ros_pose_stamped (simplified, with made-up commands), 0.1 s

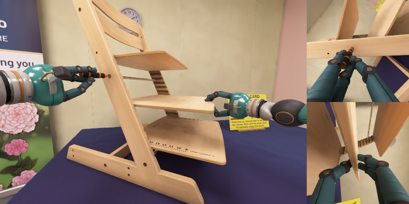R 707 -284 295, 90 44 2, -1 -2 100, 3, tips 0 -16 144, 12 5 146, -12 5 145. L 588 149 368, 88 -47 6, -9 -29 -95, 0, tips 0 -12 147, 12 -37 157, -12 -13 157. Base. Head -4 8. Camera 199 -8 362, 99 -7 -13, -7 -100 0
right_pose: {position: {x: 0.7072, y: -0.2842, z: 0.2945}, orientation: {x: 0.373, y: 0.592, z: 0.608, w: 0.374}}
right_gripper: {position: 0.0034}
right_thumb: {thumb_x: 0.0000, thumb_y: -0.0157, thumb_z: 0.1441}
right_index: {index_x: 0.0115, index_y: 0.0047, index_z: 0.1458}
right_middle: {middle_x: -0.0115, middle_y: 0.0048, middle_z: 0.1450}
left_pose: {position: {x: 0.5883, y: 0.1494, z: 0.3680}, orientation: {x: -0.439, y: 0.528, z: -0.672, w: 0.277}}
left_gripper: {position: 0.0000}
left_thumb: {thumb_x: 0.0000, thumb_y: -0.0116, thumb_z: 0.1470}
left_index: {index_x: 0.0115, index_y: -0.0366, index_z: 0.1575}
left_middle: {middle_x: -0.0115, middle_y: -0.0132, middle_z: 0.1566}
base: {forward: 0.0000, left: 0.0000, turn_left: 0.000}
head: {pan: -0.074, tilt: 0.131}

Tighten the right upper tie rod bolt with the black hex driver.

right_pose: {position: {x: 0.7088, y: -0.2799, z: 0.2954}, orientation: {x: 0.372, y: 0.593, z: 0.609, w: 0.373}}
right_gripper: {position: 0.0000}
right_thumb: {thumb_x: 0.0000, thumb_y: 0.0152, thumb_z: 0.1261}
right_index: {index_x: 0.0115, index_y: -0.0184, index_z: 0.1328}
right_middle: {middle_x: -0.0115, middle_y: -0.0163, middle_z: 0.1339}
left_pose: {position: {x: 0.5899, y: 0.1456, z: 0.3695}, orientation: {x: -0.492, y: 0.483, z: -0.692, w: 0.214}}
left_thumb: {thumb_x: 0.0000, thumb_y: -0.0466, thumb_z: 0.1151}
left_index: {index_x: 0.0115, index_y: 0.0293, index_z: 0.1373}
left_middle: {middle_x: -0.0115, middle_y: -0.0317, middle_z: 0.1576}
